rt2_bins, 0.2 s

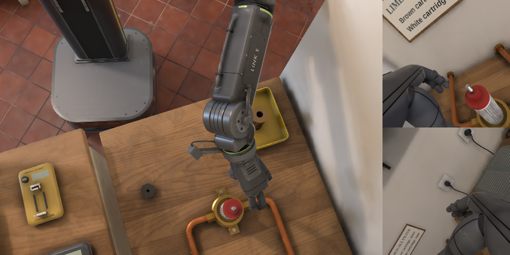R 494 12 444, 39 92 -3, 86 -38 -35, 81, tips 13 -10 103, 18 89 104, 3 90 105, -11 90 102, -24 88 86. L 594 478 170, 15 0 -99, -85 -51 -13, 69, tips 13 1 105, 20 -80 105, 5 -80 105, -8 -34 54, -18 -33 48. Base. Camera 656 367 960, -25 1 -97, 4 100 0

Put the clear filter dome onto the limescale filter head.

0 128 128 128 128 128 128 0 128 128 128 128 128 128 128 128 128 128 128 128 128 128 128 109 139 120 122 111 143 36 128 128 128 128 128 128 128 128 128 128 129 128 128 128 128 128 128 128
